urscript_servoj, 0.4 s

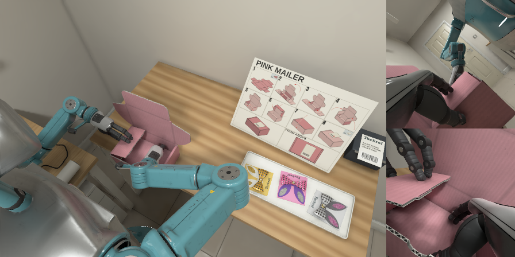R joints 85 20 -112 123 18 -77 124, 402 19 19, 3 31 -95, 100 4 5, 73, tips 16 2 124, 21 90 126, 5 90 125. L joints 17 31 -4 108 103 -81 -69, 402 145 86, 7 -60 -79, 0 80 -60, 57, tips 16 -19 127, 21 -90 128, 5 -93 126. Torso joints 262. Base. Camera 141 -369 873, 46 31 -83, 49 -87 -6
servoj([1.4792, 0.3514, -1.9631, 2.1526, 0.3179, -1.3428, 2.1589]) # right
rq_move(60) # right
set_thumb([0.016, 0.002, 0.124]) # right
set_index([0.021, 0.090, 0.126]) # right
set_middle([0.005, 0.090, 0.125]) # right
servoj([0.2899, 0.5355, -0.0716, 1.8813, 1.7911, -1.4096, -1.2091]) # left
rq_move(104) # left
set_thumb([0.016, -0.019, 0.127]) # left
set_index([0.021, -0.090, 0.128]) # left
set_middle([0.005, -0.093, 0.126]) # left
set_torso([0.262])
set_base([0.000, 0.000, 0.0000])

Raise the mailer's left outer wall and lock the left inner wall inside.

servoj([1.4536, 0.3438, -1.9855, 2.1302, 0.2771, -1.3401, 2.1712]) # right
rq_move(67) # right
set_thumb([0.015, 0.005, 0.124]) # right
set_middle([0.004, 0.089, 0.125]) # right
servoj([0.3212, 0.5394, -0.1514, 1.9077, 1.6508, -1.3768, -1.1651]) # left
rq_move(132) # left
set_thumb([0.016, -0.021, 0.126]) # left
set_index([0.021, -0.084, 0.128]) # left
set_middle([0.005, -0.091, 0.125]) # left
set_torso([0.261])
set_base([0.000, 0.000, 0.0008])
